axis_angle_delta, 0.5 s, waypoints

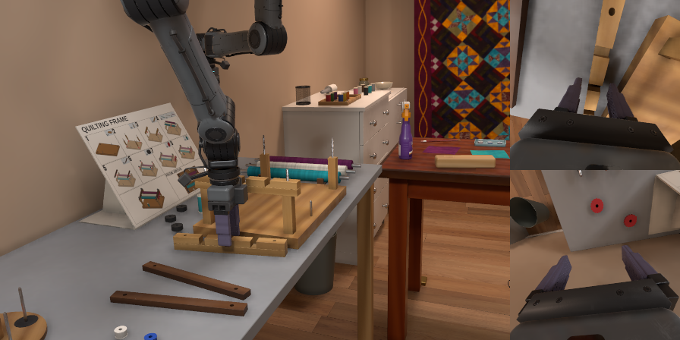R 380 -430 1037, 0 0 -100, 0 100 0, 94. L -44 249 839, 0 0 -100, 16 -99 0, 48. Base. Camera -554 1149 1262, 42 -87 -26, -90 -42 -6

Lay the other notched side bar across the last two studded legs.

right position: 0.0 0.0 0.0
left position: 0.0 0.1 -1.9
